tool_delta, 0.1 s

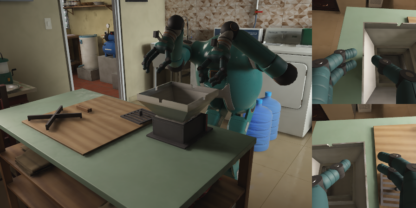R -18 223 1056, -44 71 -56, -78 2 63, 46, tips 0 -33 145, 12 31 147, -12 31 147. L 183 248 948, -45 70 -56, -77 3 64, 25, tips 0 22 145, 12 -20 146, -12 -21 147. Base. Camera 489, -1 33 94, 100 3 0

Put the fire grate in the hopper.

R500500501500500500501t500500500i500500500m500500500 L500500500500500500499t500501500i500500500m500501500 B500500500
